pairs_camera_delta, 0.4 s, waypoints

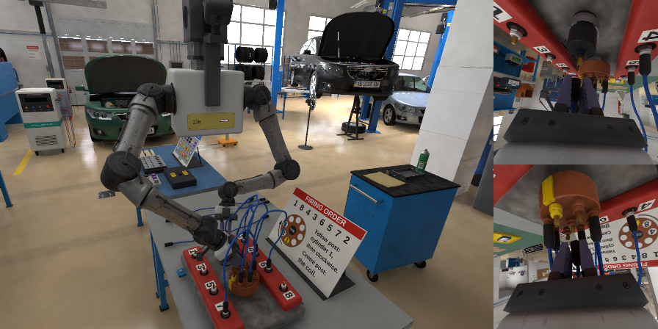R -30 339 933, 61 70 37, -14 -37 92, 16. L -87 279 1080, -3 95 -32, 100 4 1, 17. Base. Camera 849, 4 -93 -37

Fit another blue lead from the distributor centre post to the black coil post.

R: position x=+11 y=+9 z=+1 rotation rx=-0.1 ry=+0.1 rz=+0.2 grip=-16 | L: position x=+4 y=+14 z=+0 rotation rx=+0.1 ry=+0.2 rz=+0.1 grip=-17 | base forward=+0 left=+0 turn_left=+0.0
